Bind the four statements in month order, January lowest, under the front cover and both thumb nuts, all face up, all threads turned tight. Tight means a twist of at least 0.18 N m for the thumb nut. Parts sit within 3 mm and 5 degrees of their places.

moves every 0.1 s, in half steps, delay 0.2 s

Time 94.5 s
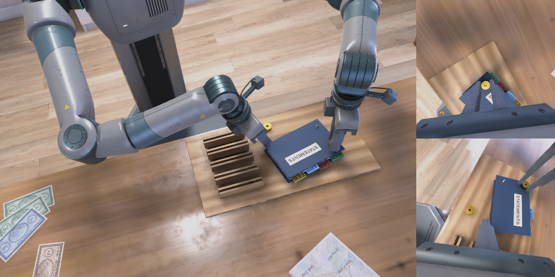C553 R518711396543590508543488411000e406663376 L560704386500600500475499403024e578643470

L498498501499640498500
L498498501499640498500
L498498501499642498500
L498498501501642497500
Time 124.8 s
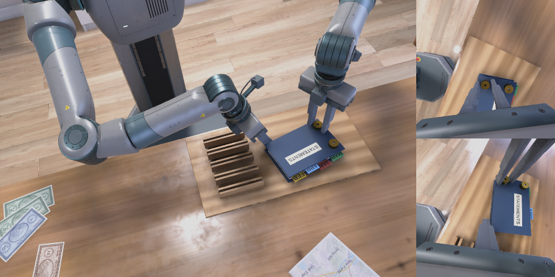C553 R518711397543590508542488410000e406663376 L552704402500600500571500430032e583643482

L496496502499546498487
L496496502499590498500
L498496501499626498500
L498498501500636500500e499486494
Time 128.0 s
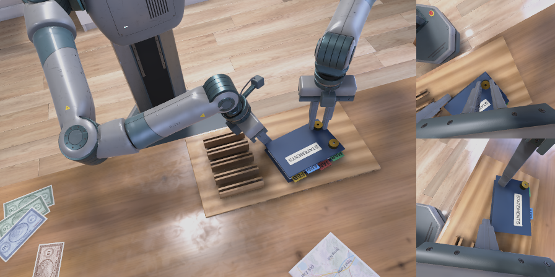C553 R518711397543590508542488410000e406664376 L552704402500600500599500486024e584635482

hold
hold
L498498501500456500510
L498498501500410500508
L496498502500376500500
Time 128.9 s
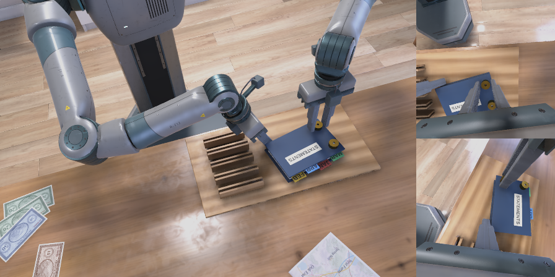C553 R518711397543590508542488410000e406664376 L552704402500600500587500549032e584637482

L498496501500358500500
L496498502500360500500
L498498501500360500500
L498498501500360500500
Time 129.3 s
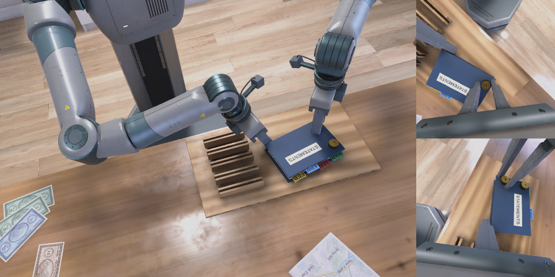C553 R518711397543590508542488410000e406663376 L552704402500600500535500594032e584636481

L498498501500360500500
L496498502500360500500
L498496501499360498500
L498496501499358498500e498500496
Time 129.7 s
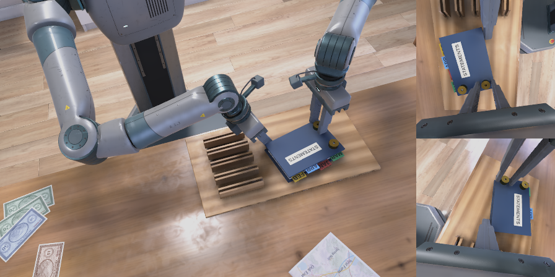C553 R518711396543590508542488410000e406663376 L552704402500600500447500585032e584639481

L498498501499358498500
L498498501498360501500
L498498501498360501500
L498498501498360501500
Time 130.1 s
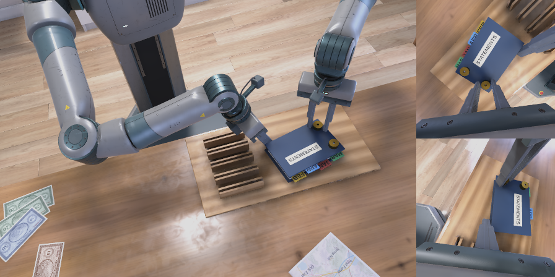C553 R518711396543590508542488410000e406663376 L552704402500600500404500529032e583639481

L496498502500360500500
L496496502500360500500
L496496502500360500500
L498496501500360500500e497504493
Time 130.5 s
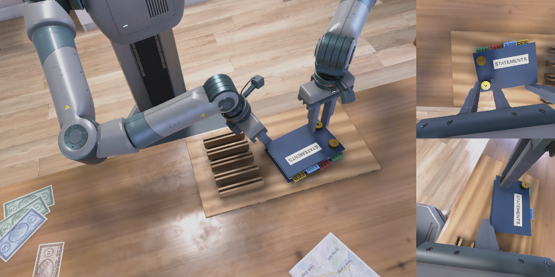C553 R518711397543590508542488410000e406663376 L552704402500600500413500451032e583640482

L498498501500360500500
L498498501500360500500
L498498501500360500500
L498498501500360500500
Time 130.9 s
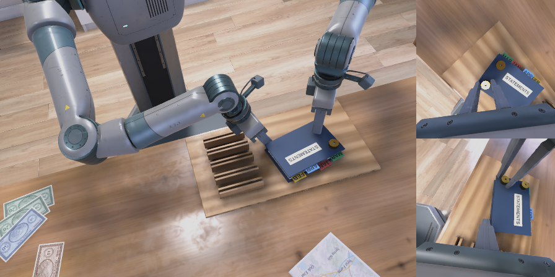C553 R518711397543590508542488410000e406663376 L552704402500600500475500403032e583641482

L498498501500366500500
L498498501500404500500
L496498502500448500500
hold
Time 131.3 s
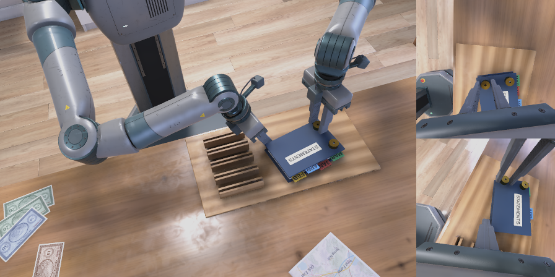C553 R518711397543590508542488410000e406663376 L552704402500600500553500415032e583643482

hold
hold
hold
L498498501500544500487
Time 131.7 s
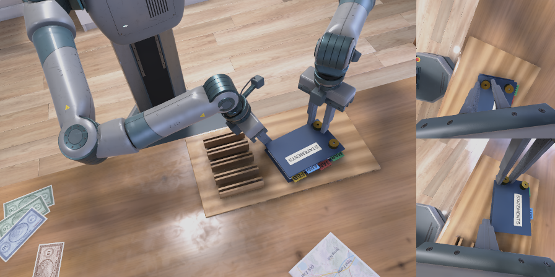C553 R518711397543590508542488410000e406663376 L552704402500600500571500429032e583644482

L498498501500590500500e499488494
L498498501500626500500
L498498501499636498500
L498498501499640498500
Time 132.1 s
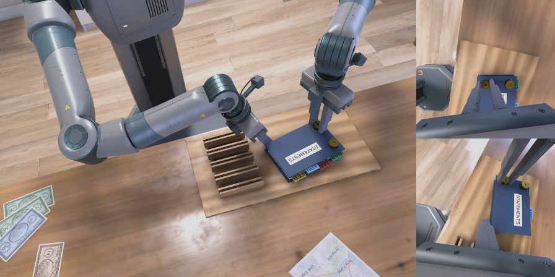C553 R518711397543590508542488410000e406663376 L552704402500600500538500408024e583642482

L498498501499640498493
L498498501500640500500
L498498501500640500504
L498498501500640500500
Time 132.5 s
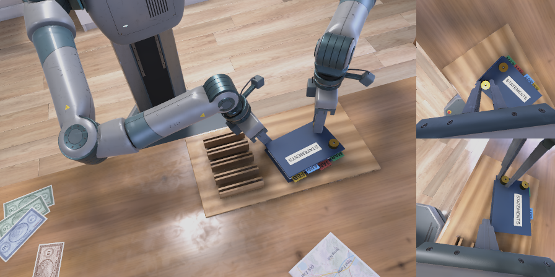C553 R518711397543590508542488410000e406663376 L552704402500600500469500405024e583642482

L498498501499640498500e499488494
L498498501499640498500
L498498501499642498500
L498498501500642500500
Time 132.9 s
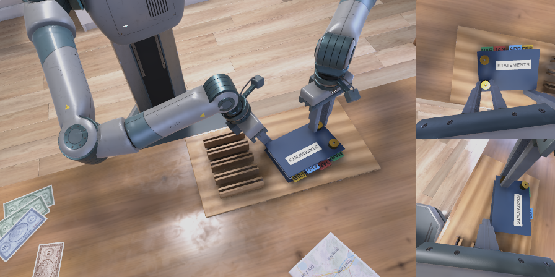C553 R518711397543590508542488410000e406663376 L552704402500600500406500466024e583640482

L498498501500640500500
L498498501499640498500
L498498501499640498500
L498498501499640498500
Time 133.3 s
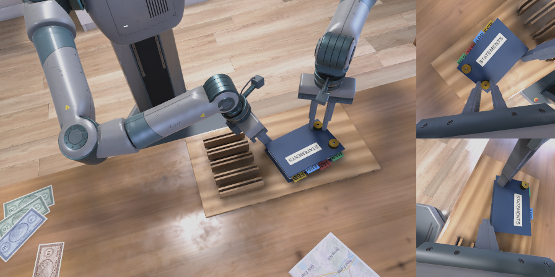C553 R518711397543590508542488410000e406663376 L552704402500600500407500536024e584639482

L498498501499640498500e499488492
L498498501499640498500
L496498502500642500500
L496498502500642500500
